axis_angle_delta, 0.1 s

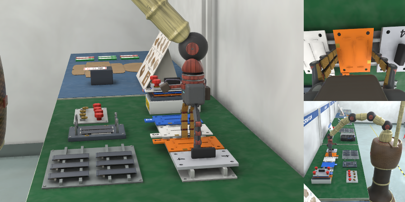R 751 -185 832, -1 1 -100, -1 -100 -1, 115. Base. Camera 469 -1563 1277, 12 97 -22, 99 -12 -2

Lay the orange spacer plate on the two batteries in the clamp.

position: 0.1 0.0 1.1; rotation: -0.65 -0.63 0.43 0.1; gripper: 10.6
base: 0.0 0.0 0.0
